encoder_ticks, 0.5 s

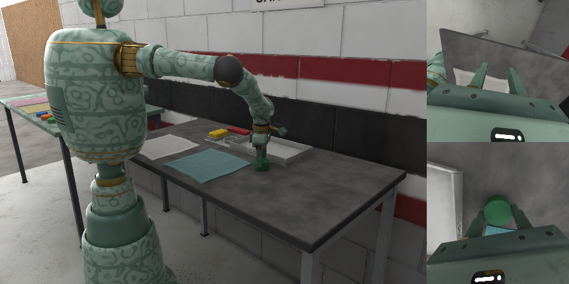R joints 87 68 -118 88 -110 64 67, 415 -463 37, 0 0 -100, -89 -47 0, 57. L joints 78 73 -93 131 -135 95 122, 335 301 141, 1 0 -100, 100 0 1, 44. Torso joints 387. Base. Camera -530 -1257 546, 62 71 -33, 74 -67 -4
3035,2826,706,3054,799,2771,2807,57,2940,2874,991,3536,510,3124,3434,44,387,0,0,2048

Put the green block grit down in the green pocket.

3114,2820,733,3129,752,2895,2849,53,2940,2874,991,3534,511,3123,3432,44,387,0,0,2048
